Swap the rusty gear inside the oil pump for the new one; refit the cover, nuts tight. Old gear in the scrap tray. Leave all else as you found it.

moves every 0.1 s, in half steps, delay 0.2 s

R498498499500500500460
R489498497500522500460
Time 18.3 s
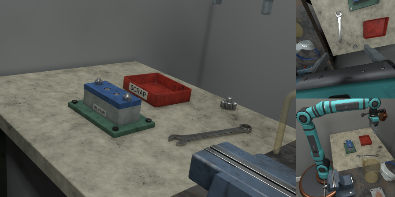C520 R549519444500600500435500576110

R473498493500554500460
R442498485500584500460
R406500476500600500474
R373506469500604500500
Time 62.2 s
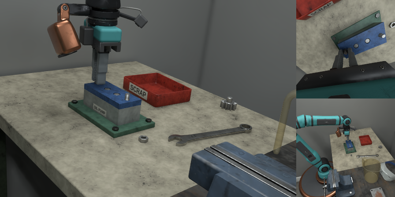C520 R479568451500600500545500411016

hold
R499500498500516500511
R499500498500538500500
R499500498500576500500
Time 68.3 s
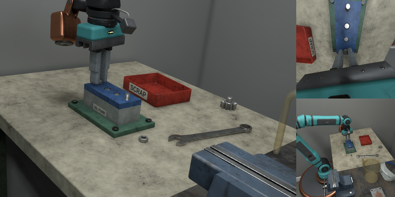C520 R479568451500600500453500412016

R499498498500358500500
R499498498500368500500
R499498498499396498500
R499498498499430498500
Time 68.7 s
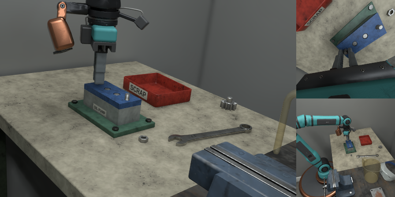C520 R479568451500600500533500406016

R499498498499464498500
hold
R499498498500496500500
hold
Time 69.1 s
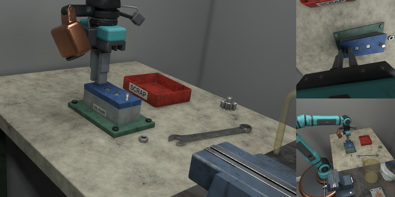C520 R479568451500600500568500426016

hold
R499498498500516500511
R499498498500538500500
R500498500500576500500
R500498500500608500500
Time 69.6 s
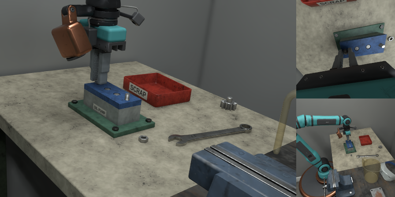C520 R479568451500600500567500426026

R498498501500630500500
R498498499500638500500
R498498499500642500500
R499498498500642500500
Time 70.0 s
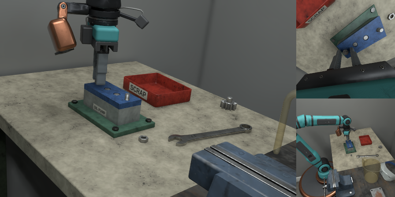C520 R479568451500600500520500402027

R499498498500642500500
R499498498500640500500
R498498499500642500500
R498498501500642500500
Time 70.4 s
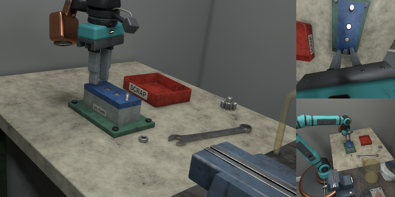C520 R479568451500600500442500419027

R498500501502642499500
R500500500502640499500
R499498498500640500500
R499498498500640500500
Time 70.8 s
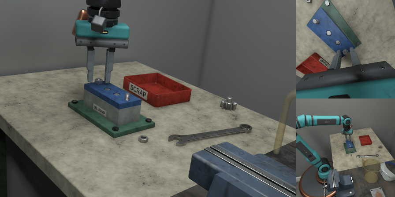C520 R479568451500600500401500488027

R498498499500642500500
R498498499499642498500
R498498499499642498500
R499498498500640500500
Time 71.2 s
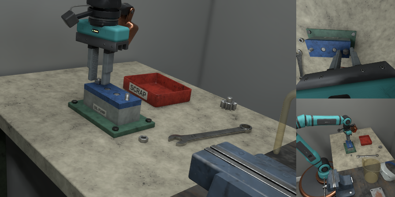C520 R479568451499600500423499564027

R500498500500640500500
R500498500500642500500
R498498501500642500500
R498498499500642500500
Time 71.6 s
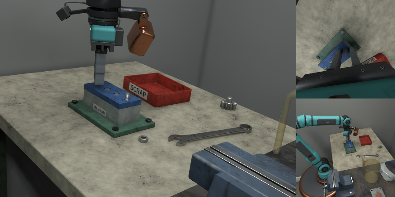C520 R479568451500600500495500600027

R498498499500640500500
R499498498498636501500
R500498500498612501500
R500498500498582501500
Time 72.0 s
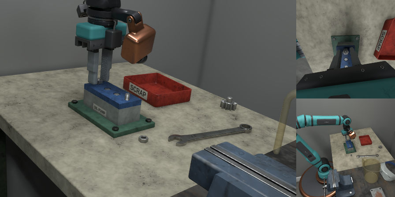C520 R479568451500600501577500564027

R498500501500546500500
R498500499
hold
hold
